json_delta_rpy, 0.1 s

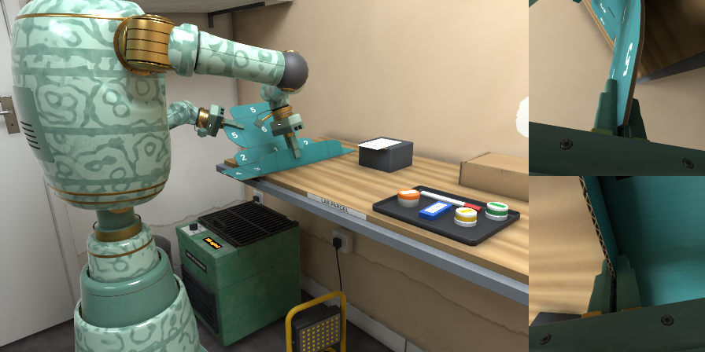R 528 -175 60, 10 -29 -95, 13 95 -28, 3. L 501 68 122, 81 -47 -34, 9 67 -73, 2. Base. Camera -337 -1040 396, 61 73 -31, 75 -66 -5

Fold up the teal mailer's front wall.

{"right": {"position": {"x": 0.0, "y": 2.1, "z": -0.6}, "rotation": {"roll": -4.3, "pitch": 0.5, "yaw": 0.1}, "grip": 0.00}, "left": {"position": {"x": -1.0, "y": -0.4, "z": 0.1}, "grip": 0.00}}
